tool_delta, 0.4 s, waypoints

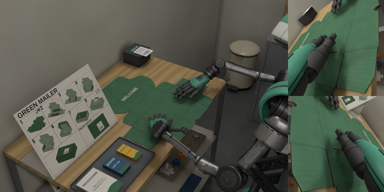R 243 1170 1519, -21 97 -10, -87 -23 -42, 30, tips 56 104 74, 27 143 97, 4 154 102, -18 145 97, -39 121 88. L 74 1169 1250, 0 98 22, -2 22 -97, 30, tips 55 -104 75, 27 -144 97, 5 -153 102, -17 -144 97, -40 -121 88. Base. Camera 1954, 0 60 80, 100 1 0

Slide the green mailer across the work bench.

R498491525500499499499t500500500i501500500m500499501r500500500l499502498 L499504525501500501501t500500500i500499499m500500500r500500500l499498497 B500500500
